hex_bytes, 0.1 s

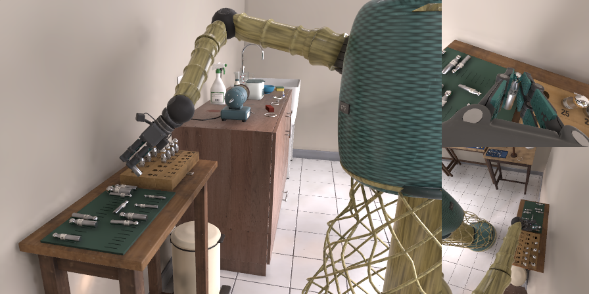R -292 395 1091, -72 69 -7, 7 17 98, 18. Camera 510, 0 31 95, 100 0 0

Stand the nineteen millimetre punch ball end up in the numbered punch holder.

7EF88F7AC7E08E77D3FF1
